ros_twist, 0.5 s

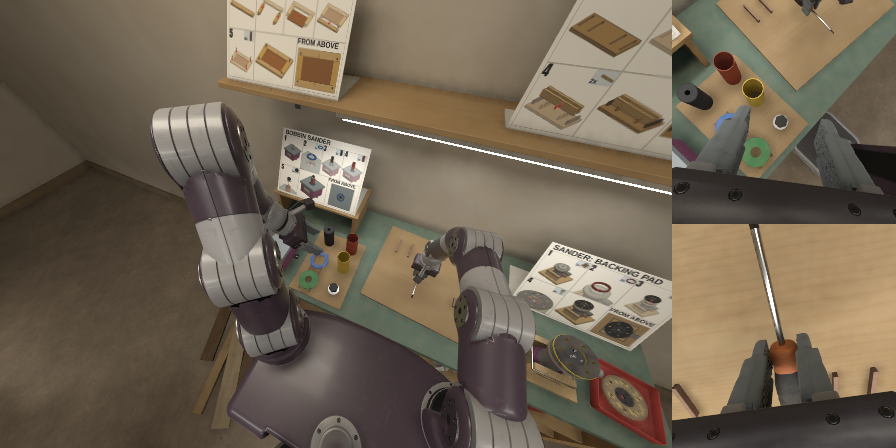R 528 -120 90, 9 -2 -100, 5 100 -1, 26. L 331 247 389, 34 -46 -82, -82 -57 -1, 64. Base. Camera 12 32 976, 55 25 -80, 42 -91 0

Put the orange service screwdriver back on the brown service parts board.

right_twist: {linear: {x: 0.007, y: 0.000, z: -0.103}, angular: {x: 0.00, y: 0.00, z: 0.00}}
right_gripper: {position: 0.000}
left_twist: {linear: {x: 0.000, y: 0.000, z: 0.000}, angular: {x: 0.00, y: 0.00, z: 0.00}}
left_gripper: {position: 0.064}
cmd_vel: {linear: {x: 0.000, y: 0.000}, angular: {z: 0.000}}
